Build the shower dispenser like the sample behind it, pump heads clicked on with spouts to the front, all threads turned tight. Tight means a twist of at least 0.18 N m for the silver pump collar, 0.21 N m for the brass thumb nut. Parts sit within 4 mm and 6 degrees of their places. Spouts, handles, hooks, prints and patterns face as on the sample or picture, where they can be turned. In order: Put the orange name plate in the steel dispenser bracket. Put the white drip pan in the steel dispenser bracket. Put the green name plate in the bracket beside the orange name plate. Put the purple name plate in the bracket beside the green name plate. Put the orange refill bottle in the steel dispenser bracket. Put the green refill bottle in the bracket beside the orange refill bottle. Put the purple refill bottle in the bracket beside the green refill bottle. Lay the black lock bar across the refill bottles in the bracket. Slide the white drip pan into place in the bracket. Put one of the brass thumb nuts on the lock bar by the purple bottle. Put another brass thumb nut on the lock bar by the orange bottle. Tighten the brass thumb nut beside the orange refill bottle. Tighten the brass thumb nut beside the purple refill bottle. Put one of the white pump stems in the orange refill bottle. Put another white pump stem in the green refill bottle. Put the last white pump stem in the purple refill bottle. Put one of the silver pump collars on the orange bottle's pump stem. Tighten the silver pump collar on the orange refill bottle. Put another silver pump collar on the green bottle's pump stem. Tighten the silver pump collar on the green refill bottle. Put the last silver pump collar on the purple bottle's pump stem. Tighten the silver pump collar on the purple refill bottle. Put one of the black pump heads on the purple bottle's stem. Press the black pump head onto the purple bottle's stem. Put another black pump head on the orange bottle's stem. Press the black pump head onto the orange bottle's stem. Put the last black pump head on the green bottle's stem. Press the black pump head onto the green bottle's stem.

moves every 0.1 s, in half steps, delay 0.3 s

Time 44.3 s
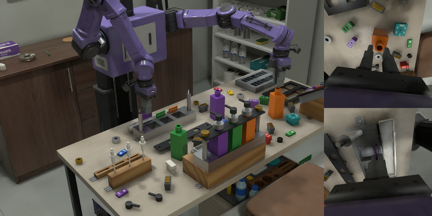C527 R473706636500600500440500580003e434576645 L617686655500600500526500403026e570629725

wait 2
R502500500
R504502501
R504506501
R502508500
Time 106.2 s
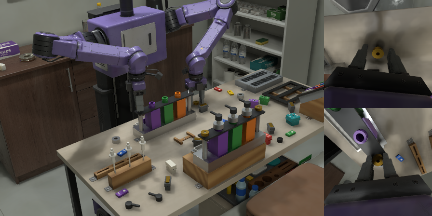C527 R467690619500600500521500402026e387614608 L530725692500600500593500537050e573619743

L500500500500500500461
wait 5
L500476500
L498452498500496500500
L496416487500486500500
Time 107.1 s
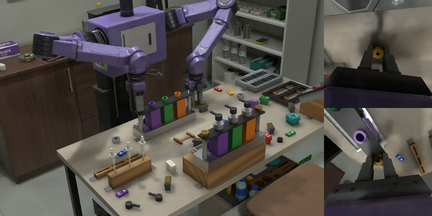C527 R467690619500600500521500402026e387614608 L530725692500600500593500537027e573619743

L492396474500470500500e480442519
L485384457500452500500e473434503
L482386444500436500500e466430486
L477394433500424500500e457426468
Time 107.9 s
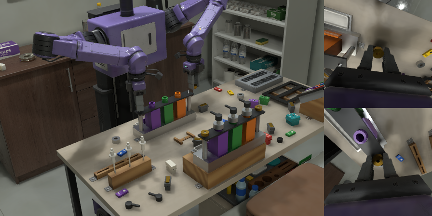C527 R467690620500600500521500402026e387614608 L527696681501600500568500573027e566602744

L475450424500414500500
L480474440500432500500
L489494459498454500500
L496504479498476500500
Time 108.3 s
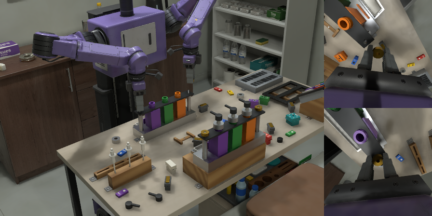C527 R467690619500600500521500402026e387614608 L522683666500600500518500598027e555591735

L499504492498490500500
hold
hold
hold
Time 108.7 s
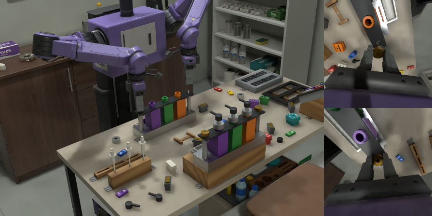C527 R467690619500600500521500402026e387614608 L520681659500600500491500600027e548586728

hold
L498520502
L496540501e507514481
L498546502
L498536500
L500526500
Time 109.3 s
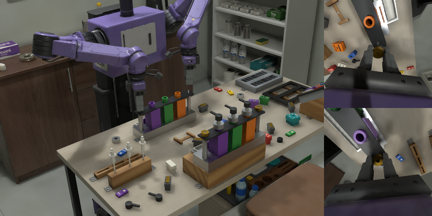C527 R467690619500600500521500402026e387614608 L520682659500600500491500600027e548586727

L500518500
L500510500
L500504500
hold
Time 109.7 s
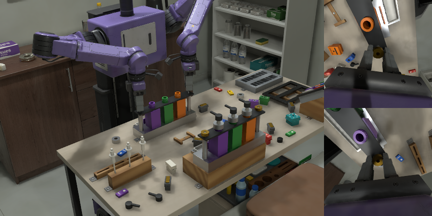C527 R467690619500600500521500402026e387614608 L520689659500600500491500600027e548589724

hold
R500506500 L500504500
R500510500500506500500 L500508500500506500500
R500510500500542500500 L500510500500542500500
R500506500500584500500e503490505 L500506500500582500500e538536505
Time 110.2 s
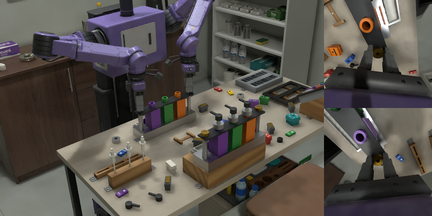C527 R467690619500600500521500402026e387614608 L520690659500600500491500600027e548589723

R500504500500616500500 L502502500500612500500
R500502500500628500500 L502500500500622502500e549554509
R500502500500630500500 L500500500500624500500e545552508
R500502500500630500500 L500500500500624500500
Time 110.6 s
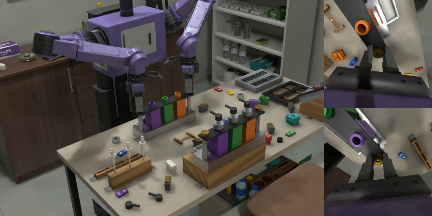C527 R467691619500600500500500400026e387613608 L520692659501600500512500599027e551592723

R498502500500630500500 L500500498500624500500e536552504
R498502500500630500500 L500500498500624500500
R498502500500630500500e513462517 L500500498500624500500e530550503
R498502500500630500500 L500500498500622500500
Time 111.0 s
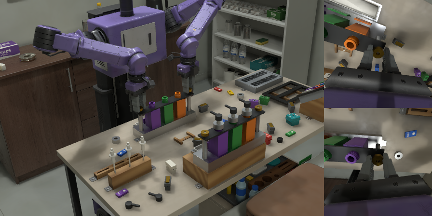C527 R467691619500600500431500428026e389608610 L520692659500600500576500565027e559600724

R498502500500630500500 L500500498500622500500e524548502
R498502500500630500500 L500500498500624500500
R498502500500628500500e527452529 L500500498500624500500e520548502
R498502500500628502500 L500500498500624500500
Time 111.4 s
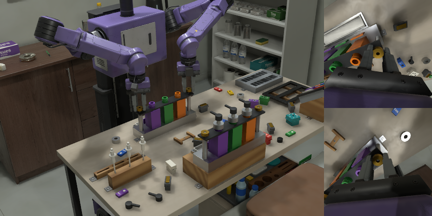C527 R467691620500600500400500498026e391601613 L520692659500600500600500496027e564609725

R498502500500628502500e534450537 L500500500500622500500e516546501
R498502500500630502500 L500500500500624500500
R498502500500630502500 L500500500500624500500e510544500
R498502500500630502500 L500500500500624500500
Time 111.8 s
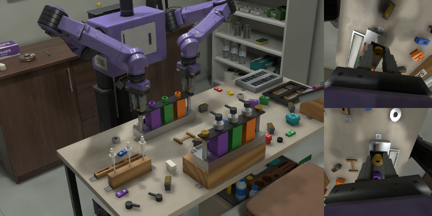C527 R467691620500600500427500569026e395592618 L520692659500600500570500429027e567617726

R496502499500628502500e546454549 L500500500500624500500e508544499
R496502501500628500500 L500500500500624500500
R496502501500628500500 L500500500500624500500e506546499
R496502501500628502500 L500500500498622500500
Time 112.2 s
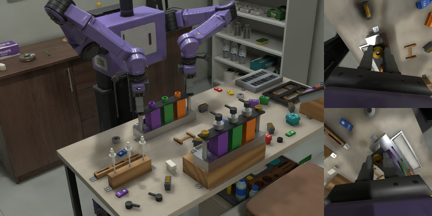C527 R467691619500600500497500600026e402583626 L520692659500600500503500400027e569624726

R498502502502630502500 L500500500498622500500
R498502502502630502500e555474555 L500500500498624500500e502540500
R498502502500628502500 L500500500500624500500
R498502502500628502500 L500500500500624500500e500544498
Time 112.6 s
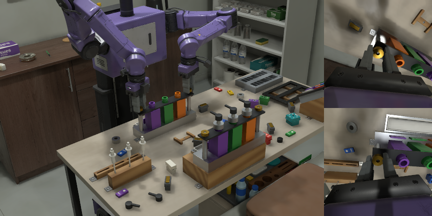C527 R467691619501600500568500573026e411576635 L520692659500600500434500425027e571631726

R498502502500628502500e551488554 L500500500500624500500
R498502502500622502500 L500500502500618500500
R498502502500586502500 L500500500498582500500
R498502502500544502500 L500500500500542500500
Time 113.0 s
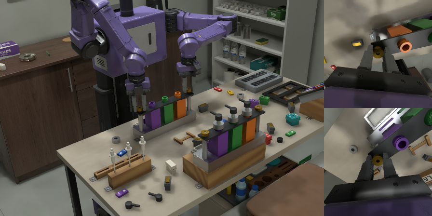C527 R467691619500600500600500504026e420572645 L520692659500600500400500490027e571638726

hold
hold
hold
R498502502500454500513 L502502500500454500512e502490502
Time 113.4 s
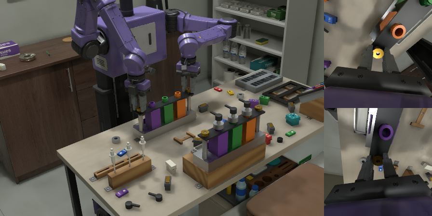C527 R467691619500600500586500450026e426571652 L520692659500600500410500543027e571643726

R498502502500410500500 L502502500500408500500e502478502
R500502500500376500500 L500500502500374500500
R500500500500370500500 L498498500500366500500e500458500
R500500500500368500500 L498498500500366500500
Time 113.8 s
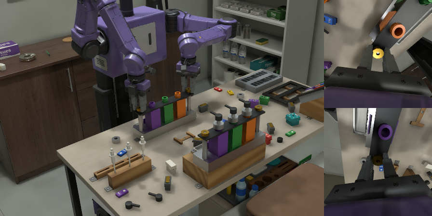C527 R467692619500600500588500453037e426571651 L520692659500600500408500539039e571642726

R500500500500368500500e445524442 L500500500500364500500e498460500
R500500500500368500500 L500500500500364500500
R500500500500370500500e446534440 L500500500500364500500e496460499
R500500500500370500500 L498498500500366500500
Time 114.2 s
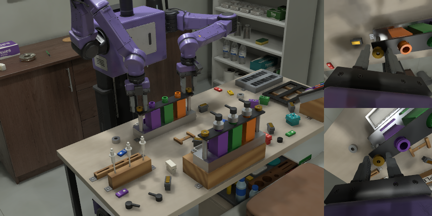C527 R467692619500600500596500528039e418573642 L520692659500600500407500463039e571636726

R500500500500370500500e447544442 L500498500500366500500e492460499
R500500500500370500500 L500500500500366500500
R500500500500370500500 L500500500500366500500e490458498
R500500500500368500500 L500500500500366502500
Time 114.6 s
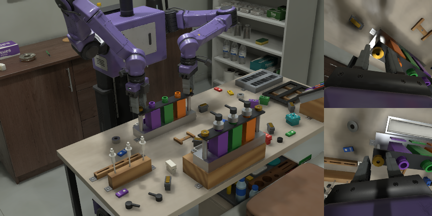C527 R467692619500600501547499588039e408578632 L520692659500600500464500407039e570628726

R500500500500368500500e457556454 L500500502500364502500e488456500
R500500500500368500500 L500500502500364500500
R500500500500370498500 L500498500500364500500e482456497
R500500500500370498500 L500498500500366500500
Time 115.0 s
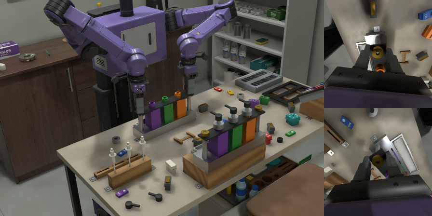C527 R467692619500600501470499595039e400586622 L520692659500600500543500410039e568620725

R500500500500370498500 L500500500500366502500e478456496
R500500500500368500500 L500500500500366500500e474452495
R500500500498368500500 L500500500500364500500
R500500500500368500500 L500500500500364500500e468450494
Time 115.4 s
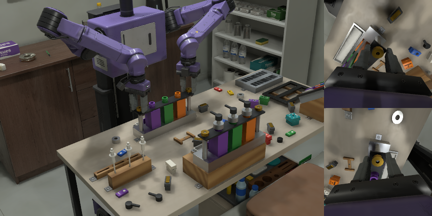C527 R467692619500600501411500545039e393596616 L520692659500600500595500470039e565612725

R500500500500370500500 L500498500500366500500
R500500500500370500500e485544483 L500498500500366502500e464452496
R500500500500368498500 L500498500500366502500
R500500500500368498500 L500500500500366500500e454450494
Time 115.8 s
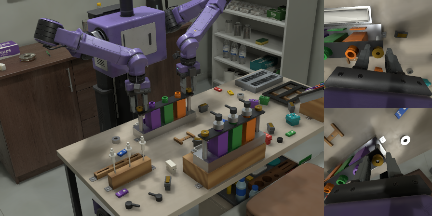C527 R467692619500600500406500467039e390604612 L520692659500600500587500550039e560603724

R500500500500376500500 L500500500500372500500
R500500502500414500500 L500500500500410500500
R500500502500456500500
L502500502500488500500
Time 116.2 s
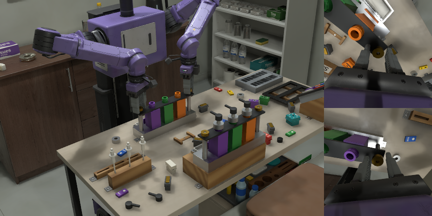C527 R467692619500600500458500409039e387611609 L520692659500600500524500597039e553594723

hold
hold
R500500500500542500461 L498500500500544500461e524520504
R500500500500586500500 L498500500500586500500
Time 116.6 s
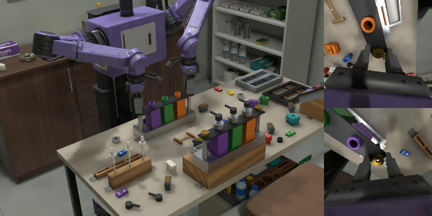C527 R467692619500600500495500400039e387614608 L520692659500600500484500599039e548589722

R500500500500618500500 L500500500500620500500e554550508
R500500500500626500500e508470510 L500500500500628500500
R500500500500628500500 L500500500500630500500
R500500498500628500500 L500500500500628500500e541554507
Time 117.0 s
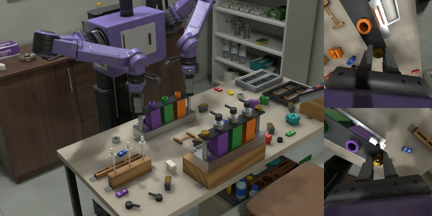C527 R467692619500600500475500403027e387612609 L520692659500600500505500600027e551592723

R500500498500628500500 L500500500500628500500
R500500498500626500500e515462517 L500500500500628500500e533554506
R498500498500626500500 L500500500500628500500
R498500498500628502500 L500500500500628500500e528550505
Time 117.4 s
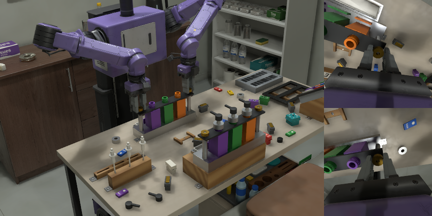C527 R467692620500600500414500448027e389606611 L520692659500600500574500568027e559601724

R498500498500628502500e524454525 L500500500500628500500
R498500498500628502500 L500500500500628500500
R496500497500626502500 L500500500500628500500e518544503
R496500499500626502500 L500500500500628500500e518546503
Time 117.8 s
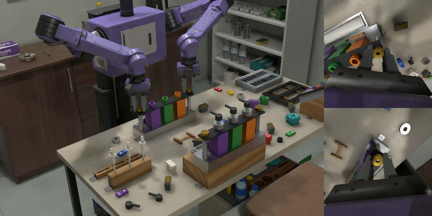C527 R467692620500600500402500522027e392599614 L520692659500600500600500497027e564609725

R496500499500628502500 L500500500500628500500
R496500499500628502500e541448544 L500500500500628500500e514546502
R496500499500628502500 L500500500500628500500
R496500499502626502500 L500500500500628500500e510544502
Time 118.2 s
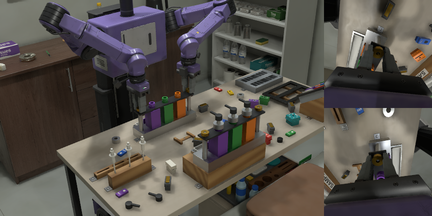C527 R467692620501600500445500584027e397591619 L520692659500600500569500428027e567617725

R496500501502626502500 L500500500498630500500
R496500501502626502500 L500500500498630500500e508548501
R496500501500628502500e553462554 L500500500498628500500
R496500501500628502500 L500500500498628500500
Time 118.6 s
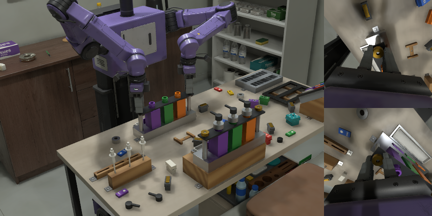C527 R467692619501600500520500598027e404582627 L520692659500600500498500400027e570625726

R495500503500628502500 L500500500500628500500e502542498
R495500503500626502500 L500500500500628500500
R497500504500626502500 L500500500498628500500
R497500504500620500500e543490552 L500500500498622500500e500540500
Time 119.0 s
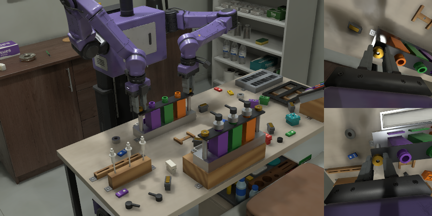C527 R467692619500600500582500557027e413575637 L520692659500600500428500430027e571633726

R497500504500584500500 L500500500498586500500
R497500504500544500500
L500500500500512500500
hold
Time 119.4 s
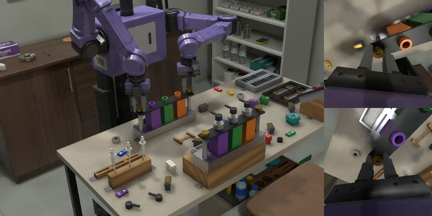C527 R467692619500600500599500484027e423571646 L520692659500600500400500500027e571639726

hold
R500500500500500500500
hold
hold
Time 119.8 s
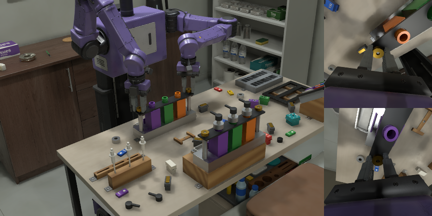C527 R467692619500600500594500465027e424571649 L520692659500600500402500519027e571641726

hold
R500500502502454500512 L500500500500456500512
R499500504502412500500 L500500500500412500500e502474500
R500500502500380500500 L500500500500380500500
R498500500500374500500 L498500500500374500500e500460502
R498500500500372500500e447524444 L500500500500372500500e498460500
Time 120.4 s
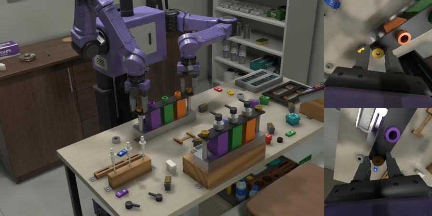C527 R467692619500600500597500477039e424571648 L520692659500600500400500507039e571641726

R500500500500374500500 L500500500500372500500
R500498500500374500500 L500498500500372500500e496460499
R500500500500374500500 L500500500500372500500
R500500500500374500500e447542442 L498500500500372500500e494462499
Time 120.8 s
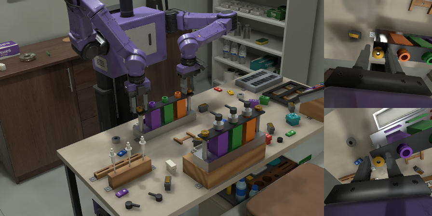C527 R467692619500600500586500551039e415575639 L520692659500600500423500436039e571634726

R500500500500374500500 L498498500500372500500
R500500500500374500500 L498498500500372500500e492460499
R500500500500374500500 L500500500500372500500
R500500500500374498500e459554456 L500500500500372500500e488460500
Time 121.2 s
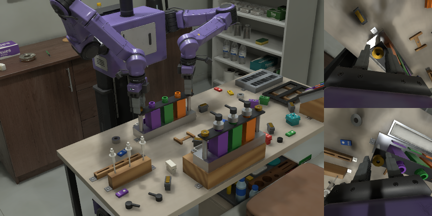C527 R467692619500600500526500596039e406580629 L520692659500600500490500400039e570627726

R500500500500374498500 L500500500500372500500
R500500500500374500500e464556463 L500498500500370502500e486458500
R500500500500374500500 L500498500500370500500
R500500500500374500500 L500500500500372500500e482458499
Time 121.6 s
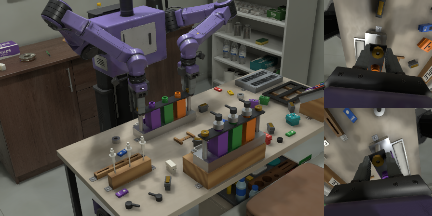C527 R467692619500600500452500588039e399589620 L520692659500600500563500422039e568619725

R500500500500374500500 L500500500500372500500
R500500500500374498500 L500500500500372500500e480458498
R500500502500372498500 L500498500500372500500
R500500502500372498500e483542481 L500500502500372500500e472454497
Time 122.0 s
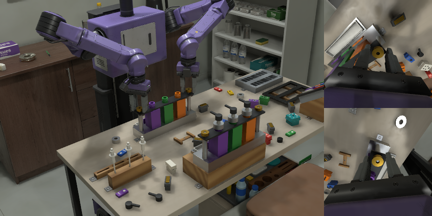C527 R467692619500600500404499529039e393598614 L520692659500600500599500489039e565611725

R500500500500372500500 L500500500500372500500
R500500500500374500500 L500500500500372502500e464452496
R500500500500374500500 L500498500500372500500e460452495
R500500500500374498500 L500498500500372500500
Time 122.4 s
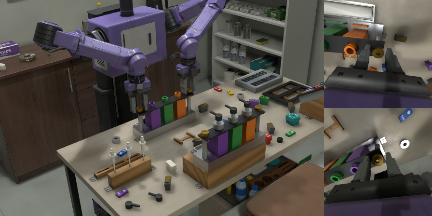C527 R467692619500600501411500454039e390605611 L520692659500600500578500562039e560603724

R500500500500380498500 L500498500500380500500e454454494
R500500500500416500500 L500500500498416500500
R500500500500458500500 L500500500498456500500
R502500500500488500500
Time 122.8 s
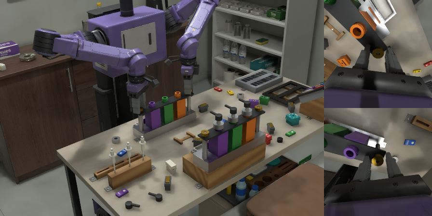C527 R467692619500600500468500405039e388611609 L520692659500600500512500599039e553594723

hold
hold
R500500500500544500461 L500500500500546500461e522520504
R500500500500586500500 L500500500500588500500
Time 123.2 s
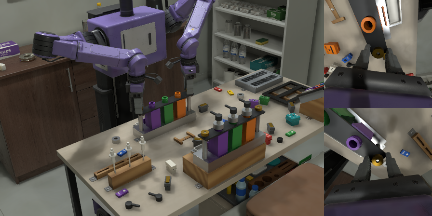C527 R467692619500600500495500400039e387614608 L520692659500600500483500599039e549590722

R500500500500618500500e507476507 L500500500500620500500e550550507
R500500500500626500500 L500500500500628500500
R500500500500628500500 L500500500500628500500e546556506
R500500500500628502500 L500500500500628500500
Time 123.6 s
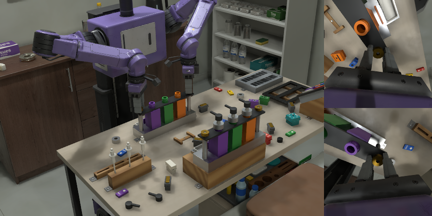C527 R467692620500600501466500406026e388612608 L520692659500600500514500599027e551592723

R500500498500628502500e514464515 L500500500500628500500e538554505
R498500498500628502500 L500500500500628500500
R498500498498628502500 L500500500500628500500e530552503
R498500498500626502500 L500500500500628498500
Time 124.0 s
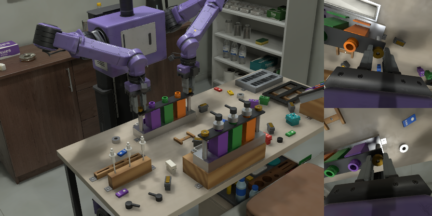C527 R467692620500600501410500457026e389607610 L520692659500600500580500560027e559601724

R498500498500626502500e522454524 L500500500500628498500e524550502
R498500498500626502500 L500500500500628498500
R496500497500628502500 L500500500500628500500e520550504
R496500499500628502500e532448534 L500500500500630500500
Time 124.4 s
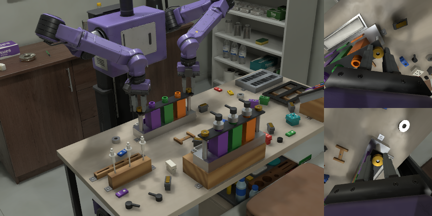C527 R467692620500600501405500532026e392600613 L520692659500600500599500487027e564610725

R496500499500628502500 L500500500500630500500
R496500499500626502500 L500500500500628500500e512542502
R496500499500626502500 L500500500500628500500
R496500499500628502500e546452549 L500500500500628500500e510546502
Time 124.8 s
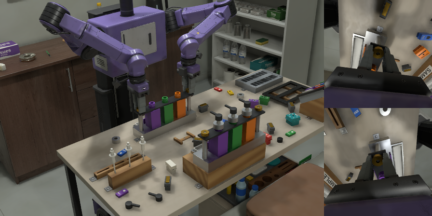C527 R467692620501600501454500589026e396591618 L520692659500600500561500421027e568618725

R496500501500628502500 L500500500500628500500
R496500501502628502500 L500500500498628500500e508544503
R496500501502626502500 L500500500498628500500
R496500501502626502500 L500500500500628500500e504546499
